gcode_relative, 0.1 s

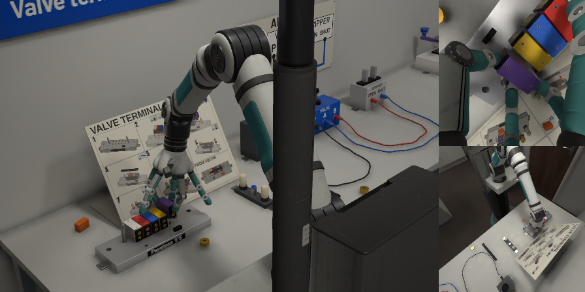R 616 -79 82, -3 22 -98, 98 -18 -7, 48, tips 0 -33 146, 89 -29 145, 21 30 147, -15 21 144, -99 -32 140. Base. Camera -527 703 935, 68 -57 -45, -66 -75 -3

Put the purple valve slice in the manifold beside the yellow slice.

G91 G1 X0.5 Y1.2 Z-2.0 A0.2 B-0.1 C-0.3 S33.3
